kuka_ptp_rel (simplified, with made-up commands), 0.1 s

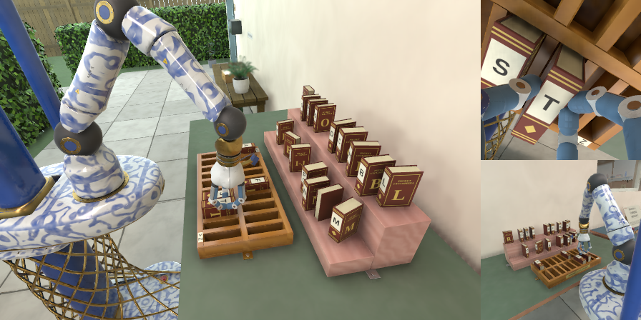R joints 1 31 -24 111 17 50 55, 432 -132 945, -12 7 -99, 0 -100 -7, 20, tips 0 -27 146, 6 12 141, -7 12 141. Torso joints 579. Base. Camera 430 -666 1430, 8 83 -55, 99 -14 -7

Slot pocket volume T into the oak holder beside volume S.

PTP_REL {A1 0.18, A2 0.71, A3 0.27, A4 -0.06, A5 0.34, A6 -0.59, A7 -0.20}
GRIP(18.2)
SET_thumb({thumb_x 0.0, thumb_y -6.0, thumb_z 2.0})
SET_index({index_x 2.0, index_y 3.1, index_z 1.0})
SET_middle({middle_x -2.9, middle_y 3.1, middle_z 1.0})
